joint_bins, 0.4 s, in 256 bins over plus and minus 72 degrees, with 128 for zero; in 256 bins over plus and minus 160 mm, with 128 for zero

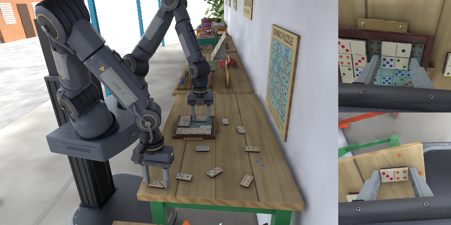R joints 19 29 4 121 -43 32 -71, 369 -290 18, -1 0 -100, -100 -7 1, 52. L joints -9 37 -2 118 -35 33 -40, 394 158 27, 0 0 -100, 98 20 0, 53. Torso joints 396. Base. Camera 660 -826 518, -36 84 -41, 93 36 -8

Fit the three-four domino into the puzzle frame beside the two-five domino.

128 128 128 128 128 129 128 85 128 128 128 128 128 128 128 123 128 128 128 128
